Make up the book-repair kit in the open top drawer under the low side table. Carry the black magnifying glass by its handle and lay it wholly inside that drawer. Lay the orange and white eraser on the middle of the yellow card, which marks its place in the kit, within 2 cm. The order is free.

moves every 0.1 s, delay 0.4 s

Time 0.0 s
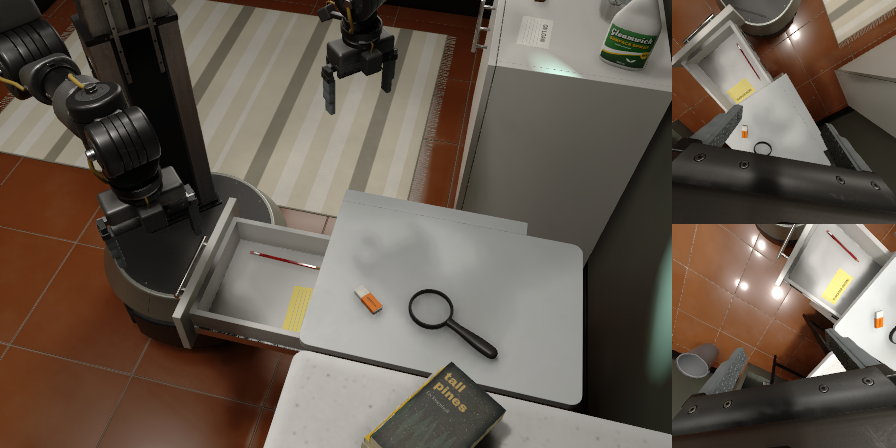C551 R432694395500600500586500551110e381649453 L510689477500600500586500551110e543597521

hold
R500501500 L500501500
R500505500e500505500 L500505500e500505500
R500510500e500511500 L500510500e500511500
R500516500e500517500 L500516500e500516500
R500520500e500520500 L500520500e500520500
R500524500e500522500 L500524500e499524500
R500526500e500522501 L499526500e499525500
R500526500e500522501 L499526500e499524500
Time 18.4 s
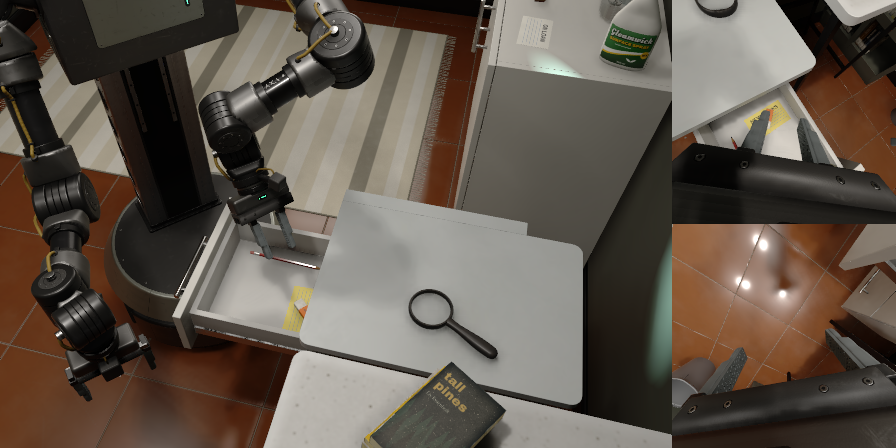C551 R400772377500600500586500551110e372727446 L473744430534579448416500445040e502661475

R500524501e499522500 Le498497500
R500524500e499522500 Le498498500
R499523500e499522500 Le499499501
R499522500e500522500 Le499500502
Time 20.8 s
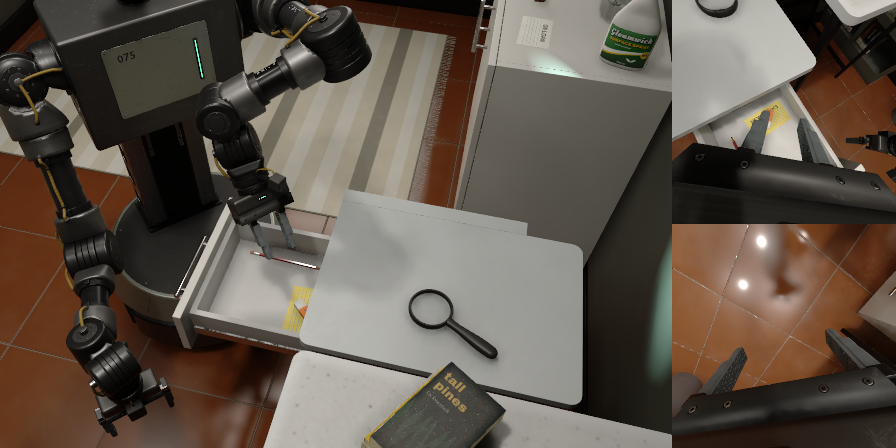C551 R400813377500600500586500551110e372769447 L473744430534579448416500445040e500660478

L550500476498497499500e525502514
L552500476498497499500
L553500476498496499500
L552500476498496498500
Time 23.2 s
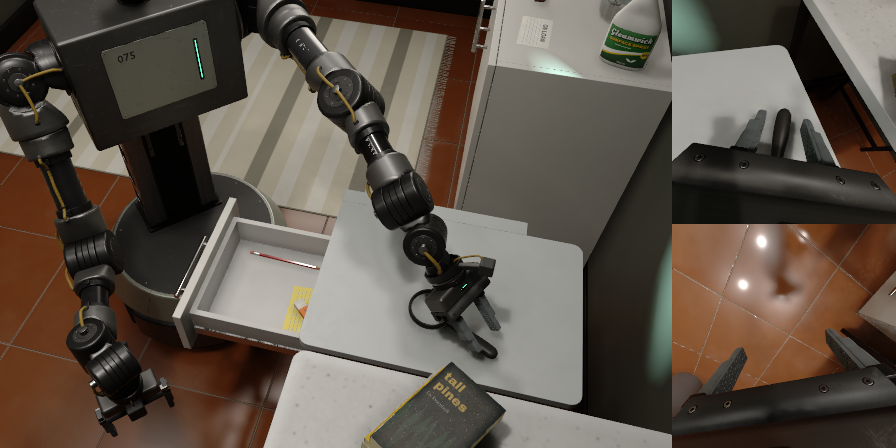C551 R400813377500600500586500551110e372769447 L566749385552570450431500428049e507691476

L500515498
L499509499
hold
hold
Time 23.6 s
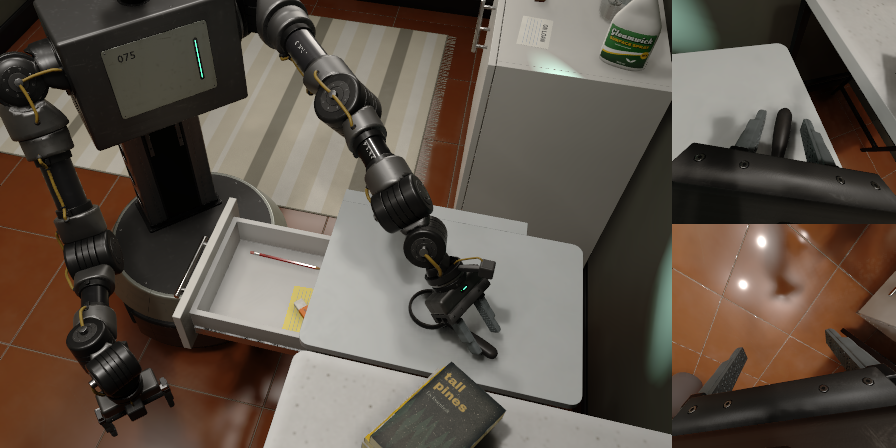C551 R400813377500600500586500551110e372769447 L566752385552570450431500428049e503696475

hold
L500501500500500500460
L500500500500500500460
L500500500500500500460
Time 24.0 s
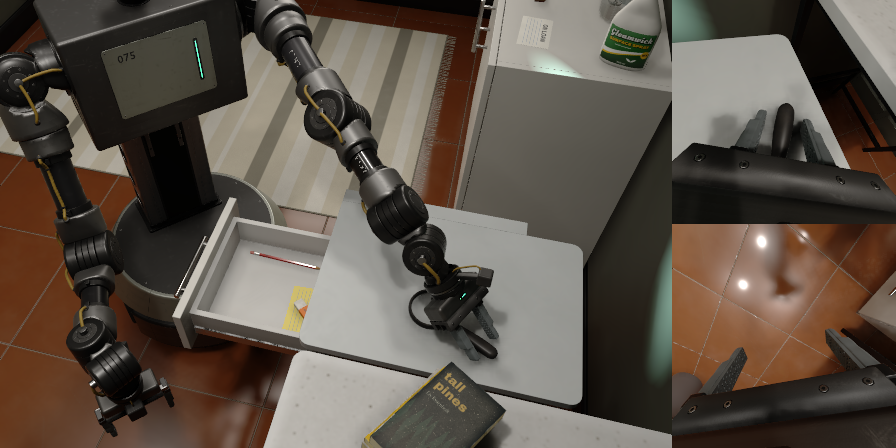C551 R400813377500600500586500551110e372769447 L566756385552570450431500428049e501700474

L500499500500500500460
L500500500500500500471
hold
L500497500
L500491500
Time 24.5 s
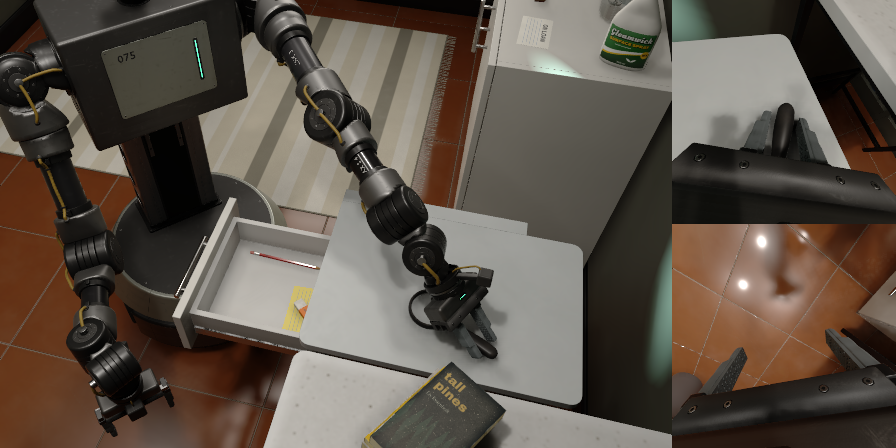C551 R400813377500600500586500551110e372769447 L566756385552570450431500428029e500700474

L500483500
L500476501
L499478501
L500487501
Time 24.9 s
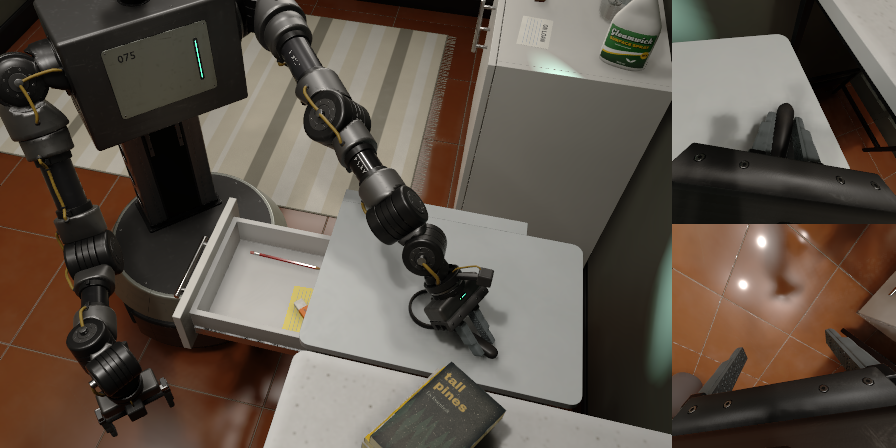C551 R400814377500600500586500551110e372769447 L566755384552570450431500428024e500700474

hold
hold
L500500501
hold
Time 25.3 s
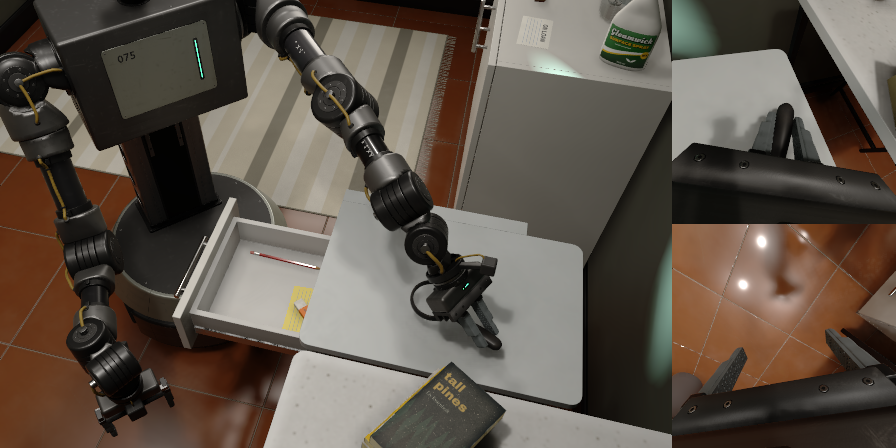C551 R400813377500600500586500551110e372769447 L566747384552569450431500428024e504692475

hold
L491501504501501500500
L481499507500503500500e538480522
L470496511500504501500e541481528
